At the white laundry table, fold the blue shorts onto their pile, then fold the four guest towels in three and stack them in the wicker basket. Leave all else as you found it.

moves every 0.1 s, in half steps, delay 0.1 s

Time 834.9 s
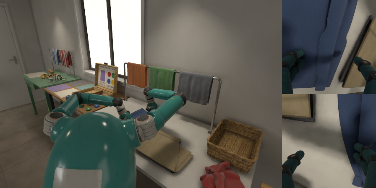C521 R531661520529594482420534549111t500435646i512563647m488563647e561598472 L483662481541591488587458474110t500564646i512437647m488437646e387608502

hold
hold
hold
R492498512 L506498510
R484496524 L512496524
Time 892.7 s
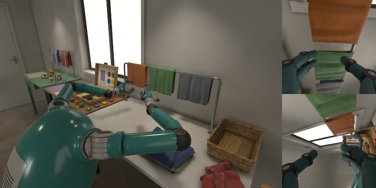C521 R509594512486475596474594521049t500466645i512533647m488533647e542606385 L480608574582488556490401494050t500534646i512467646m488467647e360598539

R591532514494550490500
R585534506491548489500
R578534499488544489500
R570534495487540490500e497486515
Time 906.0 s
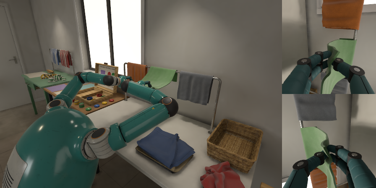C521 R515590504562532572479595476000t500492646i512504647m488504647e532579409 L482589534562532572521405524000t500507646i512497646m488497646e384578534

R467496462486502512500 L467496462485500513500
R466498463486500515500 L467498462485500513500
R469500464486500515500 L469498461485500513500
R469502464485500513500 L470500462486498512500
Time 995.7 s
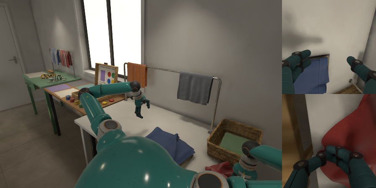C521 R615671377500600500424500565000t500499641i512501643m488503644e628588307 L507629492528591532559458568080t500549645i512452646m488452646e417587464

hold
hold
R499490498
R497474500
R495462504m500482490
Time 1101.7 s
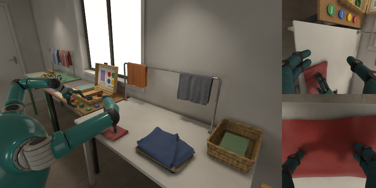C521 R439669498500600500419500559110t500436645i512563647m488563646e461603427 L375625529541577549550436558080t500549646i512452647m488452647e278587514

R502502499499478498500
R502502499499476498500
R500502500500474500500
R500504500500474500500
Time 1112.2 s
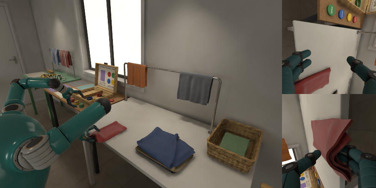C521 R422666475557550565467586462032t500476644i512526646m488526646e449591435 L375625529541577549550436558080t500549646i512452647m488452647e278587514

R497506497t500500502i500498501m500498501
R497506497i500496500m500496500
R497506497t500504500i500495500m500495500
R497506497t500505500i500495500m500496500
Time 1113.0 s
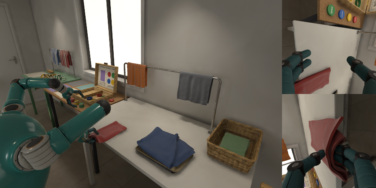C521 R421669474557550565467586462014t500485645i512516647m488517646e448594436 L375625529541577549550436558080t500549646i512452647m488452647e278587514

R497506497t500505500i500495500m500495500
R499504498t500505500i500494500m500495500
Rt500506500i500494500m500495500
Rt500507499i500493499m500494500
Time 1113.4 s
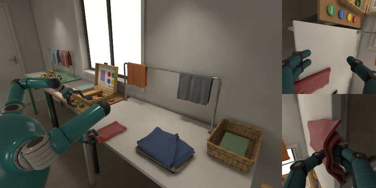C521 R421670474557550565467586462008t500488646i512512647m488514647e447595436 L375625529541577549550436558080t500549646i512452647m488452647e278587514

Rt500502499i500492499m500494500
Ri500493498m500492499
Ri500496498m500491498
Rm500491498
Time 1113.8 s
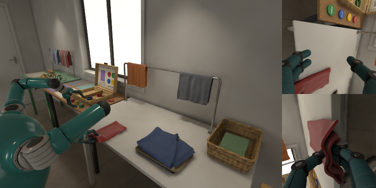C521 R421670474557550565467586462007t500486647i512510648m488511648e447595436 L375625529541577549550436558080t500549646i512452647m488452647e278587514

hold
Rm500492499
Rt500514494i500490496m500491496
Rt500526487i500480491m500482490
Rt500536478i500472485m500473484
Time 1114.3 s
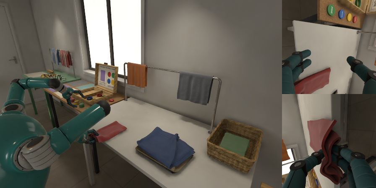C521 R421670474557550565467586462006t500485647i512510648m488507648e447595436 L375625529541577549550436558080t500549646i512452647m488452647e278587514

Rt500536477i500472485m500473484
Ri500473485m500473484
hold
hold
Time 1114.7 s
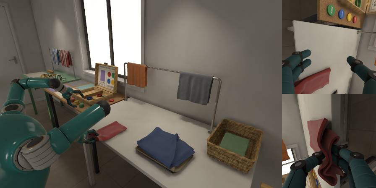C521 R421670474557550565467586462002t500488646i512508647m488506647e447595436 L375625529541577549550436558080t500549646i512452647m488452647e278587514

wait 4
R503486503
R507470508498500501500
R508462512
R509460513498500501500
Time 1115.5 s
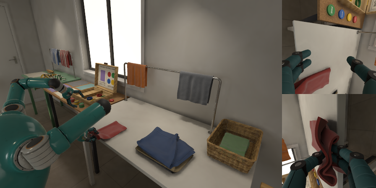C521 R422666475556551565467586461002t500488646i512508647m488506647e449592435 L375625529541577549550436558080t500549646i512452647m488452647e278587514

R512456514497500503500
R513452515
R516450518497500503500
R518450521497500503500e520454465
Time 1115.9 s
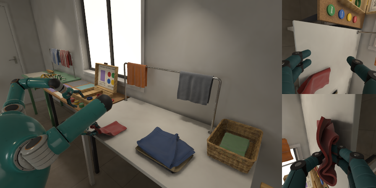C521 R424656478555553564466585460002t500488646i512508647m488506647e452584430 L375625529541577549550436558080t500549646i512452647m488452647e278587514

R521446524497500503500e516452463
R522446526495500504500
R523446527495500504500
R525444529495500504500
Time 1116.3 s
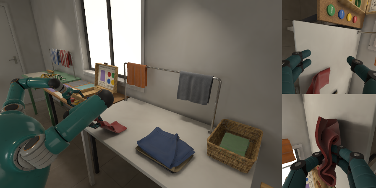C521 R429644483554557562463582457002t500488646i512508647m488506647e456574421 L375625529542577549550436558080t500549646i512452647m488452647e278586514

R528442529495500504500
R528440529497498503500
R527438532497498503500
R529438533495500504500
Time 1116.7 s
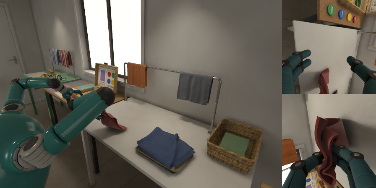C521 R434632490552560561461580454002t500488646i512508647m488506647e459568413 L375625529541577549550436558080t500549646i512452647m488452647e278586514

R530440532495500504500
R532438531495500504500
R533440529495500504500e495482485
R533438529495500504500e494482487
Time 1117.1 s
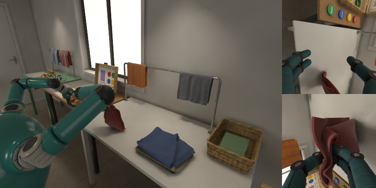C521 R441618497550564558458577451002t500488646i512508647m488506647e460564408 L375625529541577549550436558080t500549646i512452647m488452647e278586514

R531440526495500504500e493486492
R527440522495500504500
R524444516497500503500
R526446512498500501500
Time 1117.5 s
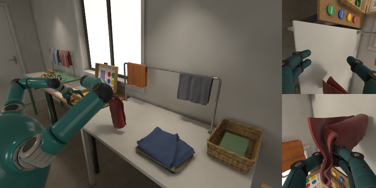C521 R448605503548568556456573449002t500488646i512508647m488506647e459561406 L375625529541577549550436558080t500549646i512452647m488452647e278586514

R530446504
R533448498498500501500
R534452494
R538454491
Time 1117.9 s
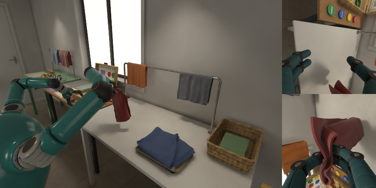C521 R454594503547569555455572448002t500488646i512508647m488506647e459559404 L375625529541577549550436558080t500549646i512452647m488452647e278586514

R538458486
R537460484498500501500e512504487
R534462484e511506488
R534468484
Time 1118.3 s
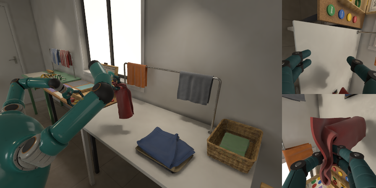C521 R462584500546570555454571447002t500488646i512508647m488506647e461559400 L375624529541577549550436558080t500549646i512452647m488452647e278586514

R528470484499500498500
R521474485
R513486491
hold
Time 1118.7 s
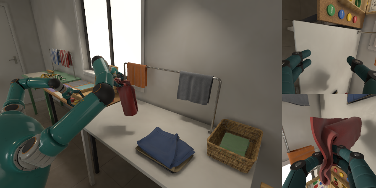C521 R468578497546570554455571447002t500488646i512508647m488506647e462559397 L375625529541577549550436558080t500549646i512452647m488452647e278586514

hold
hold
hold
R500498500
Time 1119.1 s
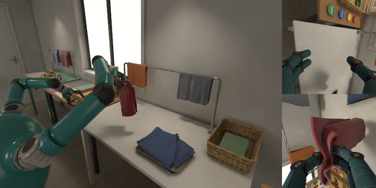C521 R468578497546570554455571447002t500488646i512508647m488506647e462559397 L375625529541577549550436558080t500549646i512452647m488452647e278586514

R500498500498500501500
hold
hold
hold
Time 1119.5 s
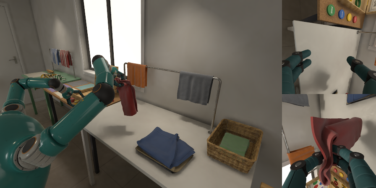C521 R468578497546571554454571446002t500488646i512508647m488506647e462559397 L375625529541577549550436558080t500549646i512452647m488452647e278586514

B500499500
B501497500
B503494500
B504492500
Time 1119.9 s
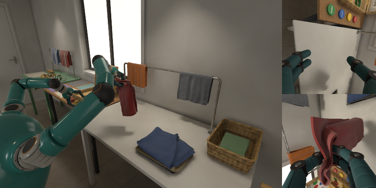C521 R469578497546571554454571446002t500488646i512508647m488506647e462559397 L376625528542577549550436558080t500549646i512452647m488452647e279586514

B505490500
B506487500
B507484500
B507482500
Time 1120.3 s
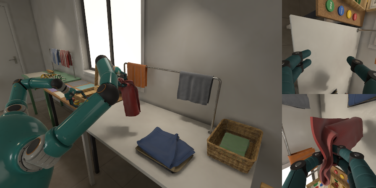C521 R474578495546571554454571446002t500488646i512508647m488506647e467559396 L381625527542577549550436558080t500549646i512452647m488452647e283586513

B508480500
B510478500
B511477500
B512475500
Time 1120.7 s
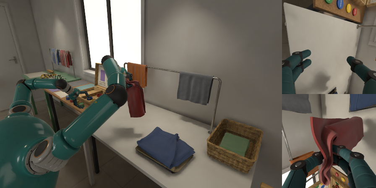C521 R484578492546571554454571446002t500488646i512508647m488506647e476559393 L391625524542577549550436558080t500549646i512452647m488452647e293586510

B512472500
B513470501
B514469501
B514468500
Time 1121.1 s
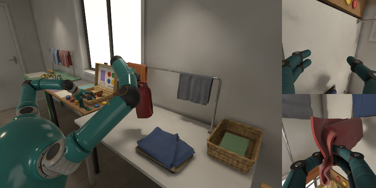C521 R497578488546571554454571446002t500488646i512508647m488506647e489559389 L404624520541577549550436558080t500549646i512452647m488452647e305586506

B515466500
B516465500
B516464500
B516462500
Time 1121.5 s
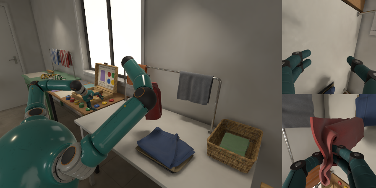C521 R513578484546571554454571446002t500488646i512508647m488506647e504559384 L420625515541577549550436559080t500549646i512452647m488452647e321586501

B517462500
B517462500
B517461500
B517460500
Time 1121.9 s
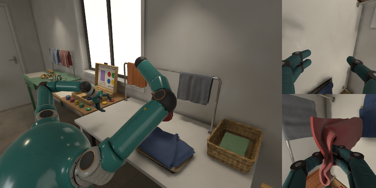C521 R530578478546571554454571446002t500488646i512508647m488506647e522559379 L437625510541577549550436559080t500549646i512452647m488452647e338586496

B518460500
B518460501
B518461501
B517462500
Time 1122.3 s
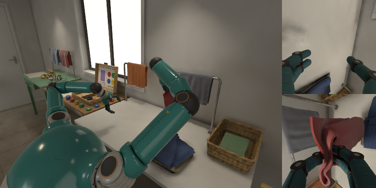C521 R549578473546571554454571446002t500488646i512508647m488506647e541559373 L456625504541577549550436559080t500549646i512452647m488452647e357586490

B517462500
B517462500
B517462500
B516464500
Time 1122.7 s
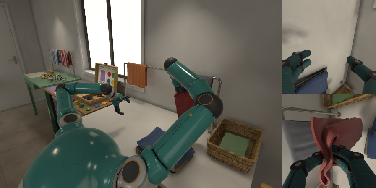C521 R566578467546571554454571446002t500488646i512508647m488506647e558559368 L473625499541577549550436559080t500549646i512452647m488452647e374586484

B515465500
B515466500
B514467500
B514469500
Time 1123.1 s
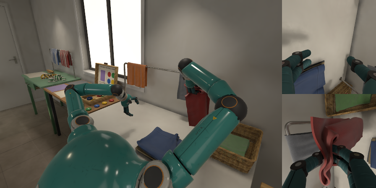C521 R582578462546571554454571446002t500488646i512508647m488506647e575559363 L489625494541577549550436559080t500549646i512452647m488452647e391586479

B513471500
B512473501
B511474501
B511476500
